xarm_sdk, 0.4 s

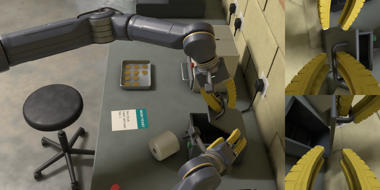R 828 79 175, 58 72 -38, 63 -11 77, 39. L 820 172 228, 41 -27 -87, -90 4 -43, 17. Camera 531 -499 982, 3 70 -72, 100 -5 0
right.set_servo_cartesian([827.9, 78.6, 174.9, 116.1, -31.2, 126.8])
right.set_gripper_position(302)
left.set_servo_cartesian([819.6, 172.1, 228.2, -153.6, -12.8, -99.1])
left.set_gripper_position(128)

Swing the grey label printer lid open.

right.set_servo_cartesian([826.1, 99.4, 175.7, 116.2, -31.2, 125.8])
right.set_gripper_position(293)
left.set_servo_cartesian([818.5, 171.7, 228.3, -153.5, -12.7, -99.7])
left.set_gripper_position(116)
